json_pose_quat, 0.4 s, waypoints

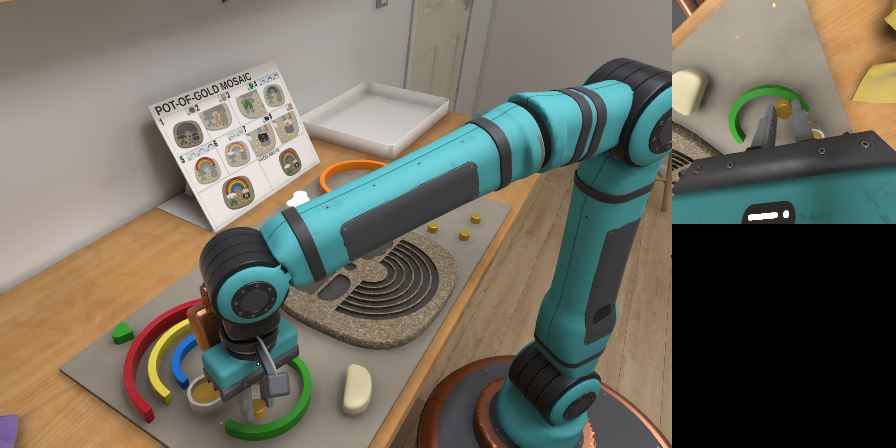R 242 589 72, -1 1 -100, -1 100 1, 22. Camera -124 783 645, 61 -55 -57, -65 -76 2
{"arm": {"position": [0.242, 0.589, 0.072], "rotation": [0.006, 0.005, -1.000, -0.006], "gripper": 0.022}}

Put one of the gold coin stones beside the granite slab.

{"arm": {"position": [0.359, 0.478, 0.074], "rotation": [0.002, 0.005, -1.000, -0.003], "gripper": 0.000}}
